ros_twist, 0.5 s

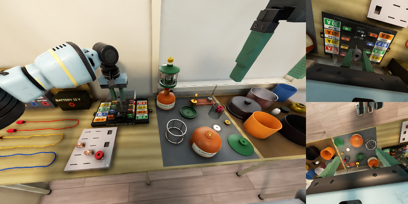R 365 -231 363, 0 0 -100, 0 100 0, 110. L 616 130 115, 0 -1 -100, 1 100 -1, 27. Base. Camera 212 -7 449, 73 -6 -68, -8 -100 0

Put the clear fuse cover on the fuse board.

right_twist: {linear: {x: 0.000, y: 0.000, z: 0.000}, angular: {x: 0.00, y: 0.00, z: 0.00}}
right_gripper: {position: 0.110}
left_twist: {linear: {x: 0.000, y: 0.002, z: -0.017}, angular: {x: 0.00, y: 0.00, z: 0.00}}
left_gripper: {position: 0.000}
cmd_vel: {linear: {x: 0.000, y: 0.000}, angular: {z: 0.000}}
